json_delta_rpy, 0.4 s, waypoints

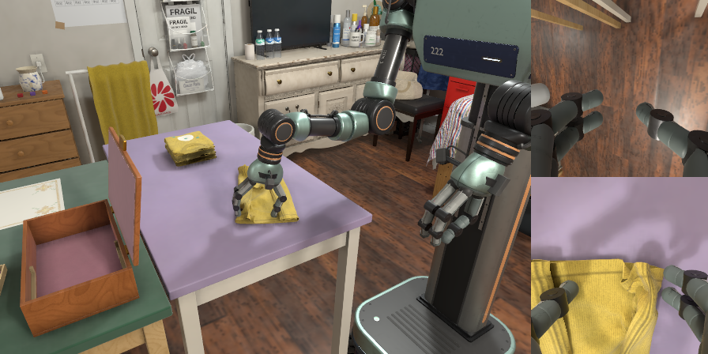R 567 -200 30, 23 -8 -97, 92 -32 24, 81, tips 0 -49 146, 12 50 147, -12 49 147. L 434 231 172, 42 -10 -90, -91 2 -42, 31, tips 0 25 146, 12 -23 147, -12 -23 147. Base. Camera 941 551 563, -42 -78 -46, -87 49 -3

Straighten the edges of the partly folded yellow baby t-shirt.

{"right": {"position": {"x": -5.3, "y": 2.0, "z": -1.2}, "rotation": {"roll": -0.2, "pitch": -0.7, "yaw": 0.0}, "grip": 0.56, "thumb": {"thumb_x": 0.0, "thumb_y": 2.9, "thumb_z": -0.2}, "index": {"index_x": 0.0, "index_y": -8.0, "index_z": 0.0}, "middle": {"middle_x": 0.0, "middle_y": -7.4, "middle_z": 0.0}}, "left": {"position": {"x": 0.3, "y": 0.0, "z": -0.1}, "grip": 0.24, "thumb": {"thumb_x": 0.0, "thumb_y": -0.7, "thumb_z": -0.1}, "index": {"index_x": 0.0, "index_y": -0.1, "index_z": -0.1}, "middle": {"middle_x": 0.0, "middle_y": 0.8, "middle_z": -0.1}}, "base": {"forward": 0.0, "left": -0.1, "turn_left": 0.0}}
